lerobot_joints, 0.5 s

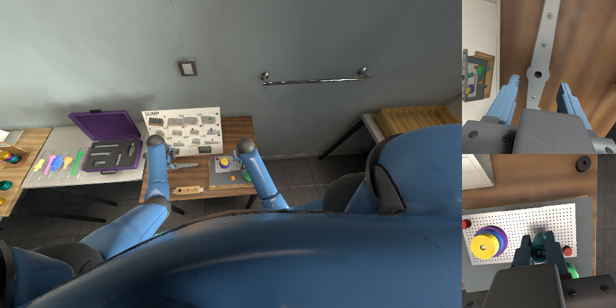R joints -13 -4 110 -4 -92 16, 453 -150 130, 24 -2 -97, -7 -100 1, 21. L joints 3 19 70 0 -89 -102, 546 240 62, 0 0 -100, -99 16 0, 56. Torso joints 799. Base. Camera 92 -14 905, 45 -10 -88, -22 -98 0
{"right_j1.pos": -12.6, "right_j2.pos": -4.2, "right_j3.pos": 109.6, "right_j4.pos": -4.4, "right_j5.pos": -91.9, "right_j6.pos": 15.9, "right_grip.pos": 22, "left_j1.pos": 3.1, "left_j2.pos": 18.7, "left_j3.pos": 69.8, "left_j4.pos": 0.2, "left_j5.pos": -88.7, "left_j6.pos": -102.1, "left_grip.pos": 59, "t1.pos": 798.5, "forward.pos": 0.0, "left.pos": 0.0, "turn_left.pos": 0.0}

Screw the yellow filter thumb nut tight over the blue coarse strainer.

{"right_j1.pos": -12.5, "right_j2.pos": -4.7, "right_j3.pos": 104.8, "right_j4.pos": -4.3, "right_j5.pos": -86.4, "right_j6.pos": 16.3, "right_grip.pos": 0, "left_j1.pos": 3.1, "left_j2.pos": 18.8, "left_j3.pos": 69.6, "left_j4.pos": 0.2, "left_j5.pos": -88.7, "left_j6.pos": -102.1, "left_grip.pos": 59, "t1.pos": 798.5, "forward.pos": 0.0, "left.pos": -0.1, "turn_left.pos": 0.0}
